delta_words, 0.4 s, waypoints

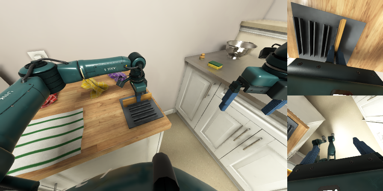R 300 238 208, 1 100 0, 99 -1 -13, 110. L -31 395 412, -1 100 0, -38 -1 93, 8. Base. Head 8 42. Camera 587, 0 67 74, 100 0 0

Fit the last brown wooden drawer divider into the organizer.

R cw 1 L up 22 close 7 B500500500 E501500
